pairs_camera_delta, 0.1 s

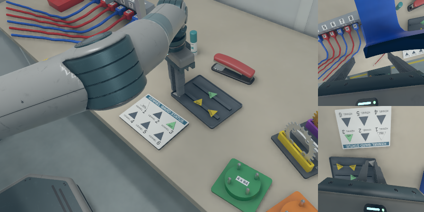R 59 -54 895, 11 66 74, -52 -60 61, 19. L -190 -360 896, 11 66 75, 58 57 -59, 128. Camera 670, -11 -66 -74

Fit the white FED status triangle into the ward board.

R: position x=+2 y=+0 z=+2 rotation rx=+0.0 ry=+0.1 rz=+0.0 grip=-19 | L: position x=+0 y=+0 z=+0 rotation rx=+0.0 ry=+0.1 rz=+0.0
